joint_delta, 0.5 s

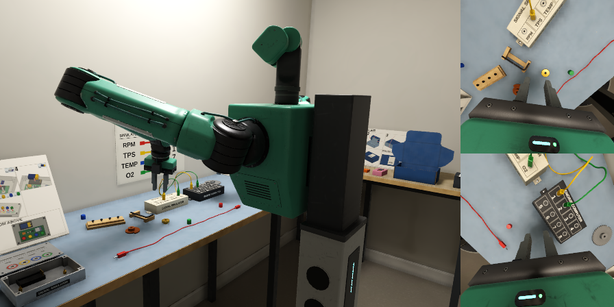R joints 110 55 -118 119 86 -64 -2, 540 -245 148, 21 11 -97, 90 -41 15, 26. L joints 113 32 -121 118 90 -58 22, 522 103 142, 16 -9 -98, -86 -49 -10, 31. Torso joints 635. Base. Camera -435 855 504, 62 -76 -18, -77 -64 3

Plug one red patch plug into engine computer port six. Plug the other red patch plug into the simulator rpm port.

R507373457536490359558500 L512505444522544353417500 T502 B500500500
